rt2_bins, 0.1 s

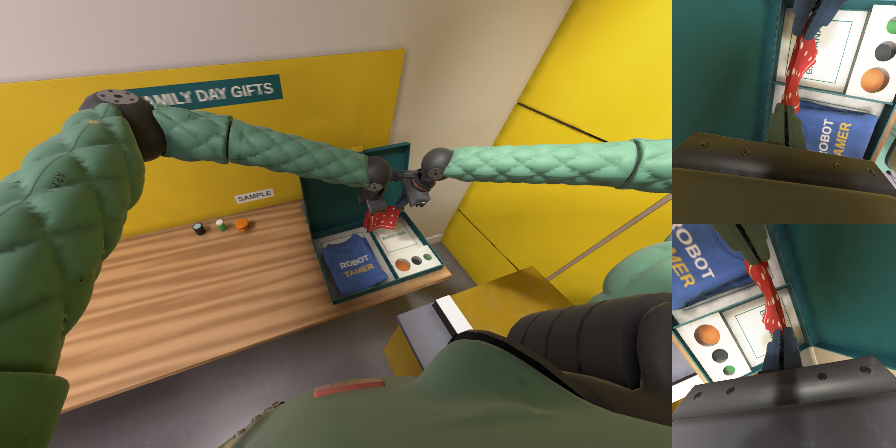R 615 -420 179, 30 19 -93, 95 -13 29, 3. L 621 -319 180, 27 -22 -94, -96 5 -29, 2. Base. Head -18 48. Camera 137 -33 723, 63 -20 -75, -31 -95 0

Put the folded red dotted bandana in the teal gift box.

0 133 119 124 127 125 130 243 132 120 125 128 125 131 244 128 128 128 128 128
